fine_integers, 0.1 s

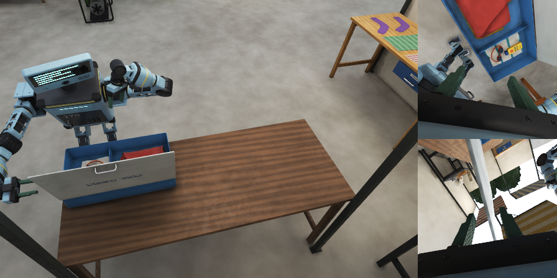R 701 -123 361, -1 100 -1, -97 0 25, 45. L 297 264 451, 14 -25 -96, 76 -59 27, 80. Base. Camera 1535 473 1488, -64 17 -75, 22 97 3
70137,-12281,36052,-10891,13939,13911,4537,29714,26444,45141,25680,12286,247,8041,0,0,0

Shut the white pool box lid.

70138,-10576,36076,-10877,13941,13910,4337,29713,26511,45167,25671,12284,248,8041,-7,-6,1
